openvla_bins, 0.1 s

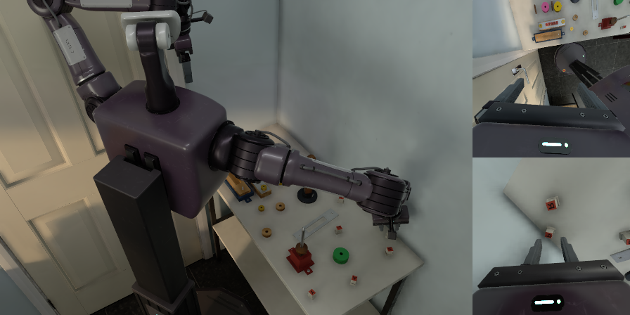R 527 240 1390, 28 53 80, -96 11 26, 38. L -156 -271 1231, 5 73 69, 26 65 -71, 110. Base. Camera 1227, -5 -72 -69

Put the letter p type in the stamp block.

131 130 131 129 140 135 88 128 128 128 128 128 128 255 128 128 128
